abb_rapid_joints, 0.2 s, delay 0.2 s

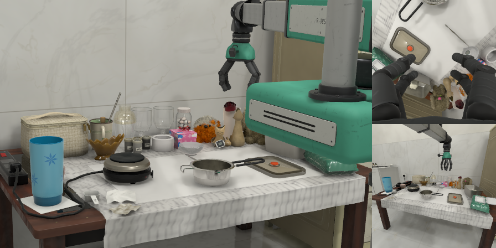R joints 17 172 193 0 -90 -55, 860 -245 271, 0 0 -100, 78 62 0, 66, tips 18 -41 147, 18 41 147, -18 41 147, -18 -41 147. Torso joints 647. Camera -728 813 552, 86 -47 -21, -47 -88 3
MoveAbsJ [16.9,172.4,193.4,0.3,-89.9,-55.5], vmax, fine, tool0;
g_MoveTo 65.9;
Set_thumb [18.4,-41.0,146.7];
Set_index [18.4,40.9,146.8];
Set_middle [-18.4,40.9,146.8];
Set_ring [-18.4,-40.9,146.8];
Set_torso [646.7];

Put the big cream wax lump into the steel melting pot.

MoveAbsJ [23.1,202.3,222.5,-0.1,-90.0,-51.3], vmax, fine, tool0;
g_MoveTo 66.5;
Set_thumb [18.4,-41.3,146.8];
Set_index [18.4,41.3,146.8];
Set_middle [-18.4,41.3,146.8];
Set_ring [-18.4,-41.3,146.8];
